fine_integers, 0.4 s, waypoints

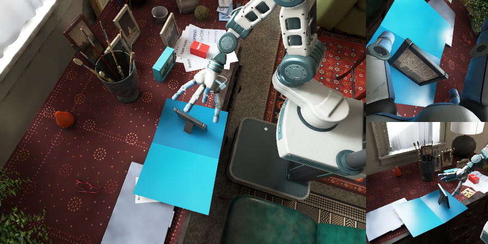R 527 122 152, 18 76 -63, 97 -23 0, 160, tips 0 -93 157, 123 0 139, 0 93 158, -124 0 138. Camera 454 480 913, 12 -35 -93, -95 -31 -1
52686,12172,15233,-19107,-15070,-9199,16040,0,-9303,15725,12334,0,13879,0,9333,15785,-12371,0,13844

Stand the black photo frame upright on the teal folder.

51878,8953,21558,-20128,-15996,-7923,16040,0,-9399,15793,12351,0,13791,0,9342,15778,-12411,0,13812
